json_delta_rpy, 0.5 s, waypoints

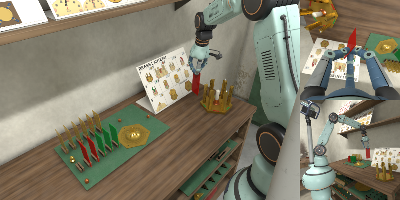R 470 -256 1108, 13 -6 -99, 34 94 -2, 0, tips 0 -8 146, 5 4 146, -6 4 145. Base. Camera -53 526 1587, 61 -55 -57, -69 -72 -5

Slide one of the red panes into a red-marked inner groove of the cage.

{"arm": {"position": {"x": -18.1, "y": -120.7, "z": 0.0}, "rotation": {"roll": -0.2, "pitch": 0.1, "yaw": -3.5}, "grip": 0.13, "thumb": {"thumb_x": 0.0, "thumb_y": 23.0, "thumb_z": -15.0}, "index": {"index_x": -17.0, "index_y": -19.0, "index_z": -17.0}, "middle": {"middle_x": 18.0, "middle_y": -17.0, "middle_z": -16.0}}, "base": {"forward": -0.3, "left": 0.2, "turn_left": 0.0}}
